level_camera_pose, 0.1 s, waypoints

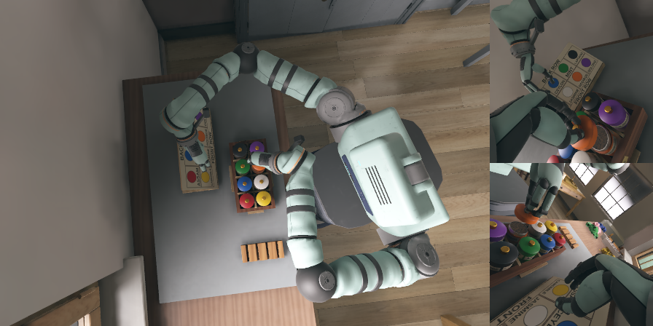R -135 941 149, 0 100 0, 37 0 -93, 24, tips 13 21 104, 18 57 105, 3 57 105. L 45 942 139, 0 100 -1, 98 0 -19, 6, tips 13 -29 104, 18 -47 105, 3 -48 105. Base. Camera 1105, 0 99 14, 100 0 0
R466735287500600500537500407024t500500500i500500500m500500500 L511735285500600499598500481006t500500500i500500500m500500500 B500500500

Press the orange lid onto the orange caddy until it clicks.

R466735287500600500537500407025i500500499 L511737285500600500598500481000t501490497i499506498m500503499
